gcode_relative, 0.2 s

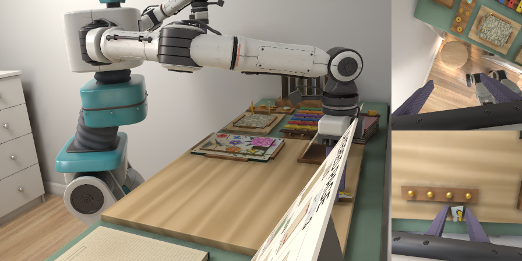R 536 -538 840, 0 0 -100, 62 79 0, 45. L 370 328 1054, 0 0 -100, 0 -100 0, 128. Base. Camera 208 -1203 1203, 7 95 -30, 99 -9 -7

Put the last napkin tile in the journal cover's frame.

T1 G91 G1 X-0.1 Y0.0 Z-1.3
